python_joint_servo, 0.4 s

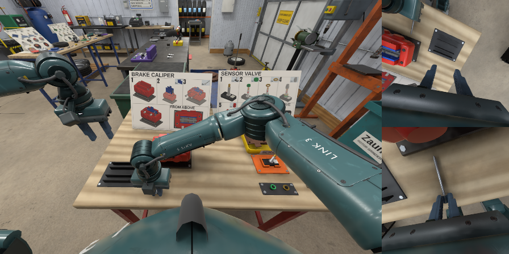R joints 85 -9 -109 90 -91 71 -77, 301 123 914, -7 0 -100, -4 -100 0, 13. L joints 117 64 -112 114 -78 88 56, 407 294 1096, 0 0 -100, -16 99 0, 42. Torso joints 474. Base. Camera 112 1 1408, 73 0 -68, 1 -100 0
right.servo_j([1.489, -0.164, -1.906, 1.576, -1.588, 1.237, -1.352])
right.gripper.move(0.013)
left.servo_j([2.036, 1.120, -1.948, 1.982, -1.370, 1.535, 0.985])
left.gripper.move(0.042)
torso.move(0.474)
base.move(0.000, 0.000, 0.000)

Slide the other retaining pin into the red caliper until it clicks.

right.servo_j([1.607, -0.141, -1.809, 1.667, -1.527, 1.322, -1.322])
right.gripper.move(0.000)
